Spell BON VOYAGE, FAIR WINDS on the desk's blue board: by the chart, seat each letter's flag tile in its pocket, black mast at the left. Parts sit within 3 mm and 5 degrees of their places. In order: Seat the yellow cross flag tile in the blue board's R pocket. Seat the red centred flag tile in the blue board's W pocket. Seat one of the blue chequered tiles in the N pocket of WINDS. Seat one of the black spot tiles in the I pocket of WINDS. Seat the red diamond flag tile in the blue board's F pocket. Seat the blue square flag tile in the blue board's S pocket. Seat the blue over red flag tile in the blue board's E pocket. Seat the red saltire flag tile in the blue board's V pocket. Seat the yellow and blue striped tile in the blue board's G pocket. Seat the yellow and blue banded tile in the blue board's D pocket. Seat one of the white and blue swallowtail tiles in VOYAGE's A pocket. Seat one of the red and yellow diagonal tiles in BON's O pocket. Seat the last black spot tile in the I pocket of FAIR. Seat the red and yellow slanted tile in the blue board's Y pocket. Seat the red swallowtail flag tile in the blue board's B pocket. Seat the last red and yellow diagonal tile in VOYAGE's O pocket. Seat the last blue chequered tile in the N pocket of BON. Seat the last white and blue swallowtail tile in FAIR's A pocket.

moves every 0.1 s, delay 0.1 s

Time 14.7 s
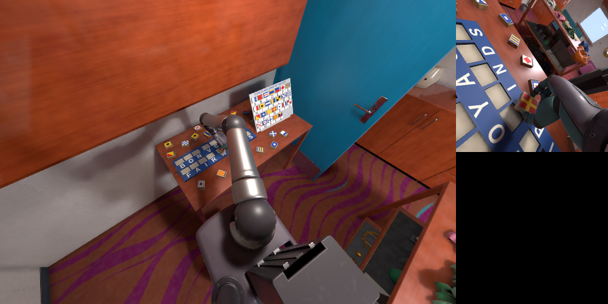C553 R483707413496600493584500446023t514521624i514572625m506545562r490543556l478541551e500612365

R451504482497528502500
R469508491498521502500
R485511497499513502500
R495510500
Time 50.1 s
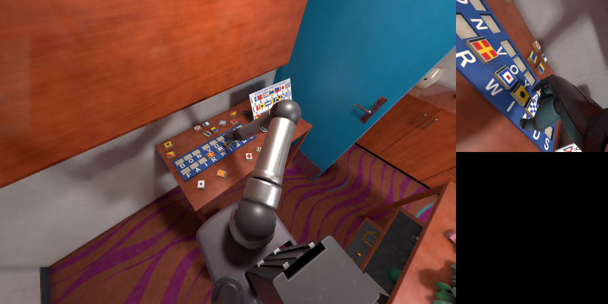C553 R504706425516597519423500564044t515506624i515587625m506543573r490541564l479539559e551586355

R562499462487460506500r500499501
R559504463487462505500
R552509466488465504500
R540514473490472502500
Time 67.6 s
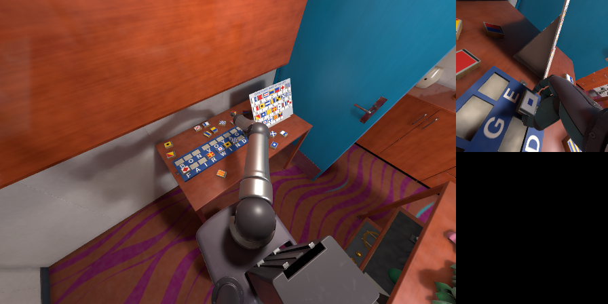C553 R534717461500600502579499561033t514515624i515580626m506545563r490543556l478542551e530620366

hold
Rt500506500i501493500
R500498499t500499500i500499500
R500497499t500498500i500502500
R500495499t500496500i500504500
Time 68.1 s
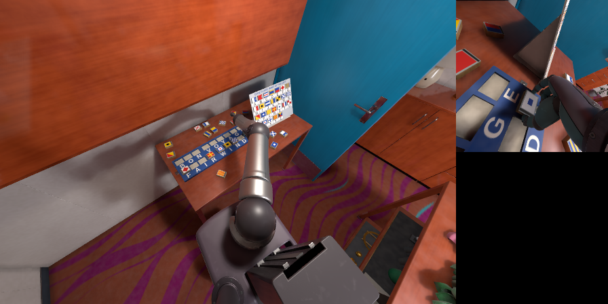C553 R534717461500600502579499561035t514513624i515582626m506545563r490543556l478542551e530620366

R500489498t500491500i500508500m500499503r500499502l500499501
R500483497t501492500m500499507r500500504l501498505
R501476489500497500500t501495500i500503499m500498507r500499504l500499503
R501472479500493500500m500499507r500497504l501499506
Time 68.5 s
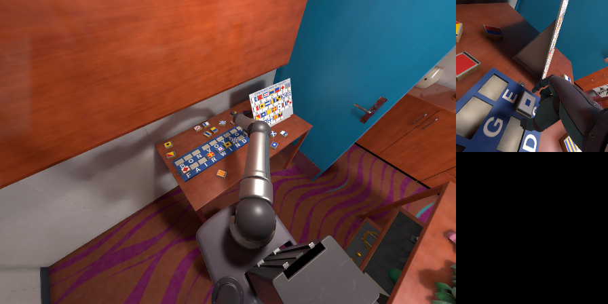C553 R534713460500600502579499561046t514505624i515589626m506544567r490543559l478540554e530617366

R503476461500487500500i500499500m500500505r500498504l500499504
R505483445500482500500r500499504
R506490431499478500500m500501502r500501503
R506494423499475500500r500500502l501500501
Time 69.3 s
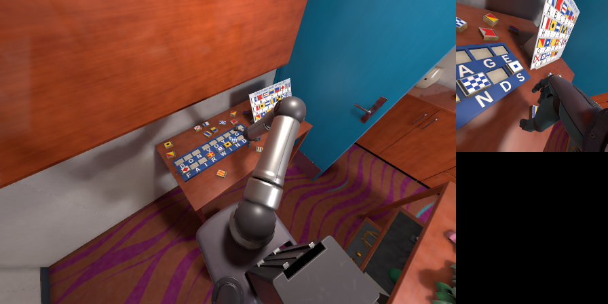C553 R538705423501600502545498589046t515505624i515588626m506544574r490541566l479539559e548581354

R504497418499473500500e558488455
R504497420499473500500e558493451
R504497426500475500500
R503497435500478501500
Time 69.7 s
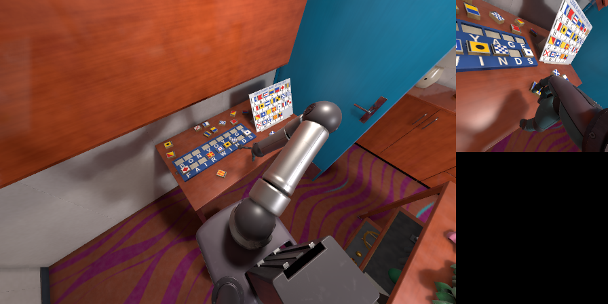C553 R540704396501600500516500599046t515505624i515588626m506544574r490541566l479539559e566575340

R502497452500484501500
R501498469500490501500
R500499485500495500500
hold
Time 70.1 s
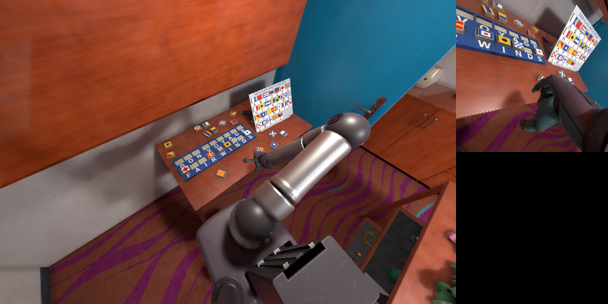C553 R540703381500600500498500600046t515505624i515588626m506544574r490541566l479539559e578575328

R500500498499499500500
hold
hold
hold
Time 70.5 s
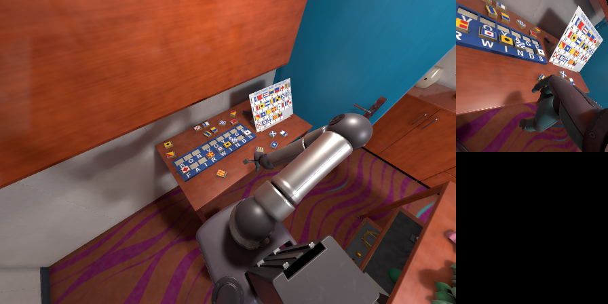C553 R541703380500600499497501600046t515505624i515588626m506544574r490541566l479539559e579575327

B501498500
B506492502
B514483504
B522473506
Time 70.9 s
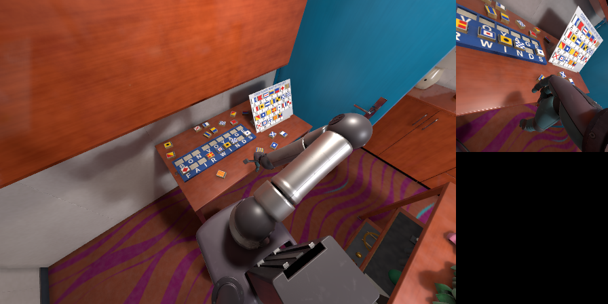C553 R541703381500600500497500600046t515505624i515588626m506544574r490541566l479539559e579574327

R500501502500500500500 B529464508
B535457510
B539452511
B541450511
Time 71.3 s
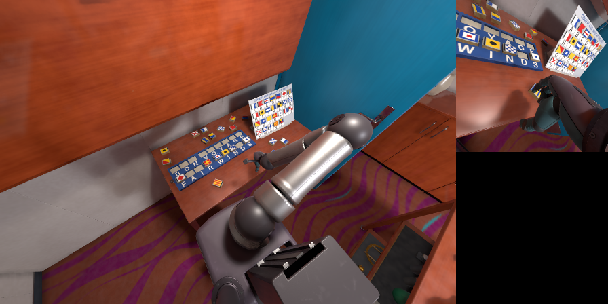C553 R541703380500600500497500600046t515505624i515588626m506544574r490541566l479539559e579575327

R500500500 B542449511
B541450511
B538452511
B534457510
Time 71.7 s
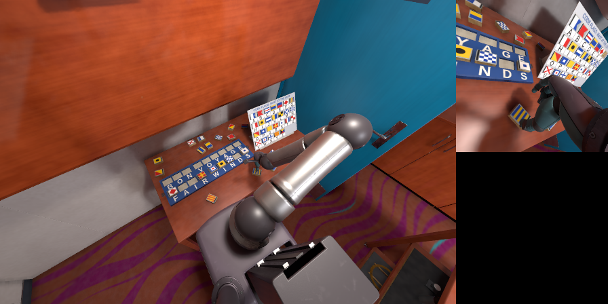C553 R540703380500600500497500600046t515505624i515588626m506544574r490541566l479539559e579575326

B529463508
B523472506
B516481505
B508491503
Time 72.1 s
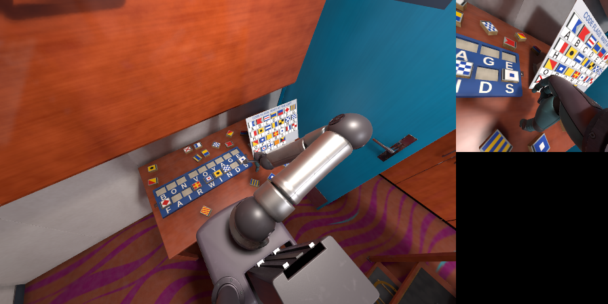C554 R540703379500600499497501600046t515505624i515588626m506544574r490541566l479539559e578575324

hold
hold
hold
hold
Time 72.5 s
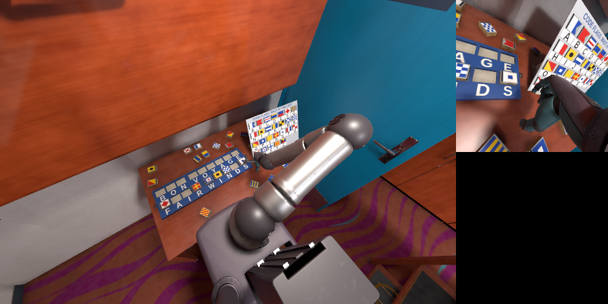C553 R541703380500600500497500600046t515505624i515588626m506544574r490541566l479539559e579575327

hold
hold
R497499502500499500500
R494497506500497500500
R485494517501492499500
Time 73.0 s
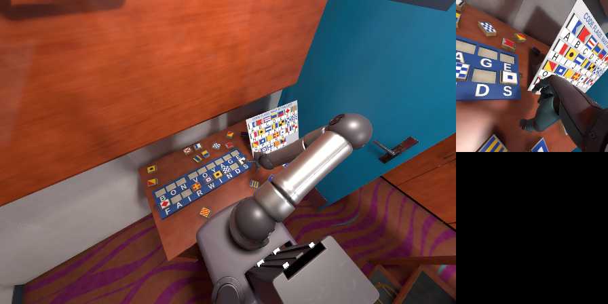C553 R540703380500600500497500600046t515505624i515588626m506544574r490541566l479539559e579575327

R475490528501487498500
R463487541501482498500
R456485550501480497500
R452485556502480497500
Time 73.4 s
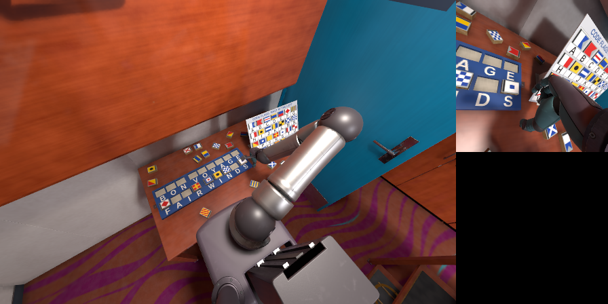C553 R532700390502600500481500598046t515505624i515588626m506544574r490541566l479539559e569571335

R451486558503482496500
R451487558503485496500
R451488559504488496500
R452490560505493495500
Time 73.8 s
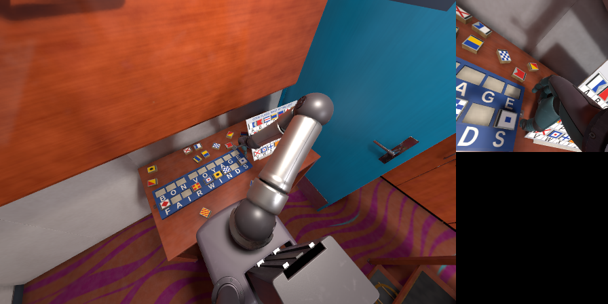C553 R518697407505600503464499593046t515505624i515588626m506544574r490541566l479539559e556570344

R452493560506497494500
R454498559508505492500e412508528
R456503557509512491500
R468512543512521488500
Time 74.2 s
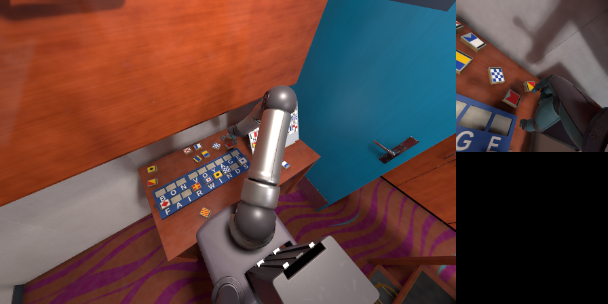C553 R503695427511599509459497591046t515505624i515588626m506544574r490541566l479539559e533571354

R481518527515528485500e375531503
R500520502517527484500e403530496
R516518482516522485500e439524495
R522513474512513488500e471516498
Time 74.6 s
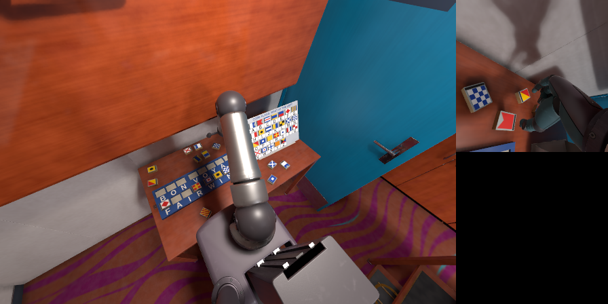C553 R495700439528594517482487598046t515505624i515588626m506544574r490541566l479539559e497579357

R519508478507507492500
R511505487
R505502493502501498500
hold
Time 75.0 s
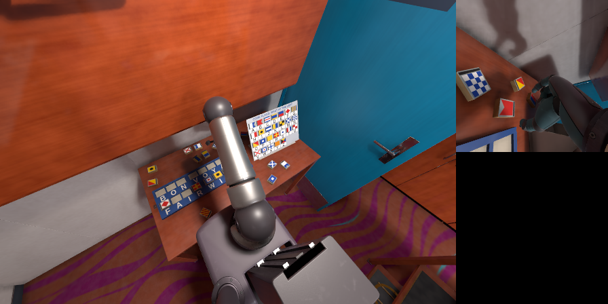C553 R501703432540589523492478597046t515505624i515588626m506544574r490541566l479539559e489582356

hold
hold
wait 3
R502500500
hold
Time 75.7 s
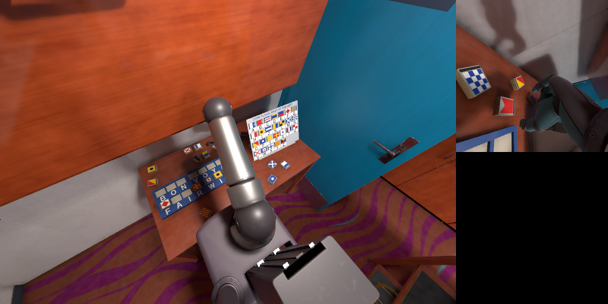C553 R502703432541588524492477597046t515505624i515588626m506544574r490541566l479539559e489582356

hold
hold
hold
R500501500499501500500t500505500i500496500
R501503502499503500500
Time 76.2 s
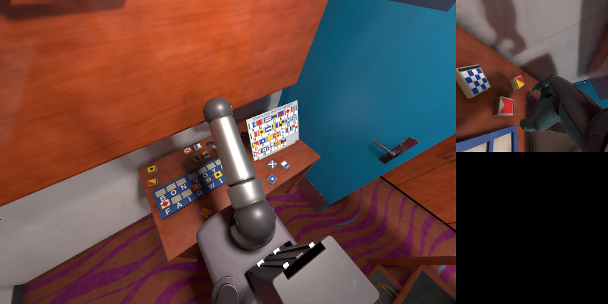C553 R502704432541588524492477597046t515505624i515588626m506544574r490541566l479539559e489583356

R503507510498507499500t500505500i500496500
R506510519498510499500t500503500i500498500
R511512528498509499500t500508500i500493500m500500498r500500498l500500499
R516512533498507499500t500502500i500498500m500500501r500499500l500499500
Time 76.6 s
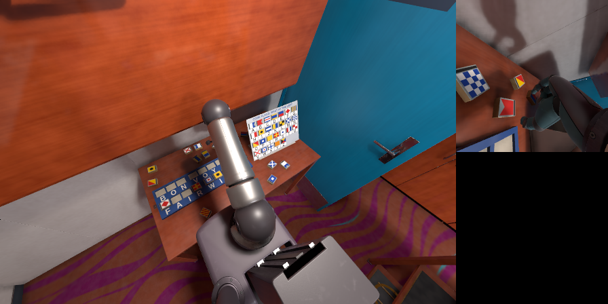C553 R503706436543588519500480598038t515510624i515584626m506544574r490541566l479539559e487588358

R522511535498504500500t500499500i500501500m500500501l500500501
R525509536498502500500i500503500r500500501l500500501
R528507535497500501500
R530506533496499501500
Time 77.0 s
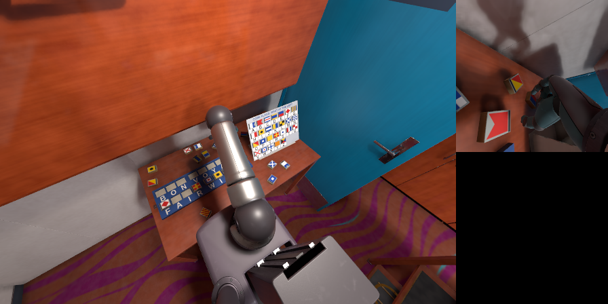C553 R509710446544588514504482598037t515512624i515583626m506544574r490540566l479539560e491595361

R534504531494500501500
R535503528492500502500
R536501522490502502500
R533500516490502502500
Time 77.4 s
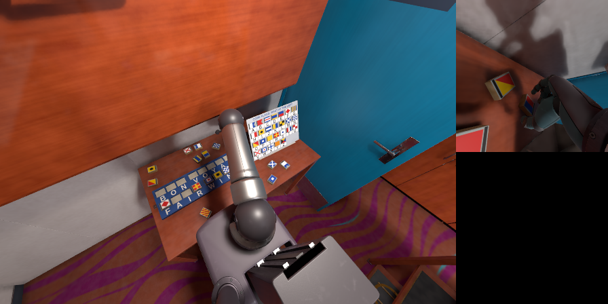C553 R520712457543590507505490599037t515511624i515583626m506544574r490540566l479539560e507603366

R525499509491502501500
R516499504494502501500
R508499500
hold
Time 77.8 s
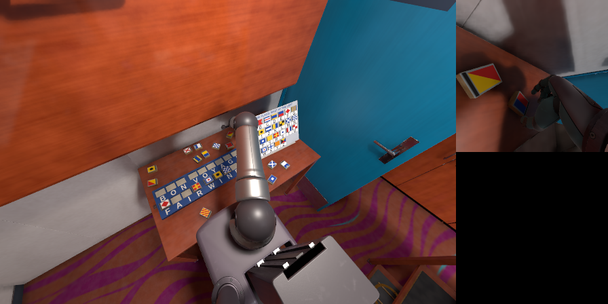C553 R528712460542591498507499600037t515511624i515583626m506544574r490540566l479539560e516607367

hold
R500499499
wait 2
R499506499t500512500i500489500
R499512500t500505500i500496500m500500499
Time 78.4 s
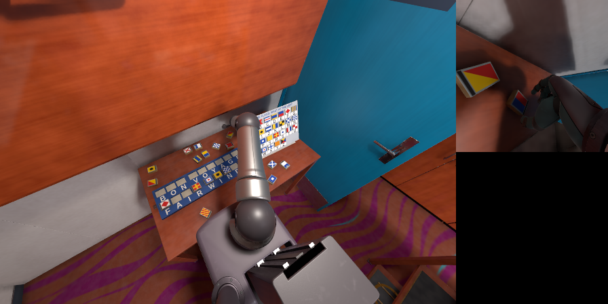C553 R529712461542591497508500600037t515511624i515583626m506544574r490540566l479539560e517607367

R499516500t500504500i500497500m500500499
R499515500500499499500t500503500i500495500m500499500
R499511499m500500501
R500507499
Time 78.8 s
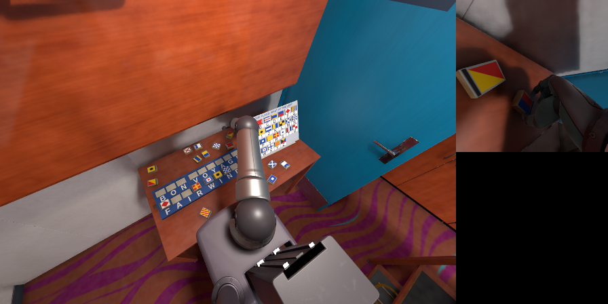C553 R528718461542590496507500600025t515519624i515574626m506543574r490540566l479539560e517613367

R500503499500500500500t500501500
Rt501506499i501493498m500500499r500500499l500500499
Rt501511498i501488497m500500497r500500497l500500497
Rt501513498i501487497l501500497
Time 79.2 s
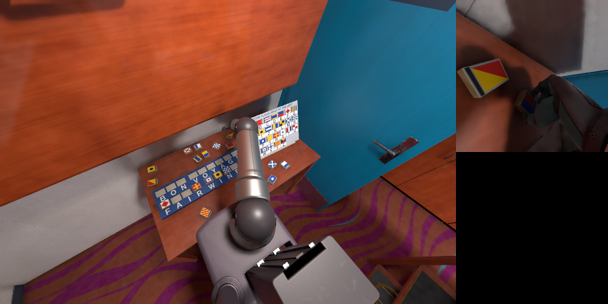C553 R528719461542590496507501600023t515519624i515572625m506543573r490540565l478539559e517614367

Rm500500497r500500497
Rt502513498i502487498m500500497r500500497l501501498
Rm500500497l501500498
Rm500500497r500500497l500500498
Rm500500497r500500497l500500498
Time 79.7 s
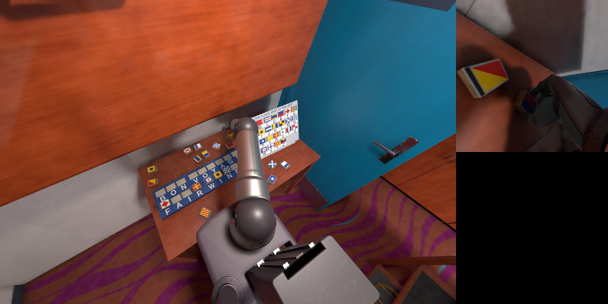C553 R528719461542590496507501600023t515520624i515572625m506544569r490540561l479540555e517614367

hold
R499499499m500500497r500501497l500501498
hold
Ri501488497m500500497l500501498
hold
